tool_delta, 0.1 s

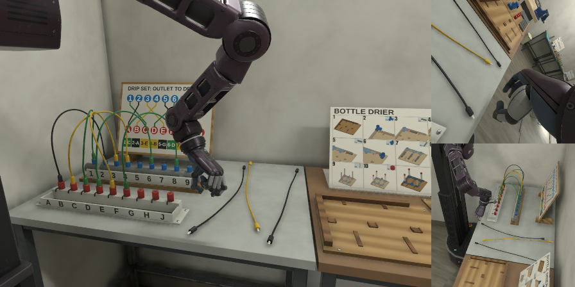R -29 312 634, -20 96 -17, 93 14 -33, 11, tips 14 23 90, 15 56 92, 5 36 62, -8 34 55, -18 32 50. Base. Camera 420, 0 27 96, 100 1 0

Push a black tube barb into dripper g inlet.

R500474516504497517500t500500501i500500500m500500500r500499499l500500500 B500500500
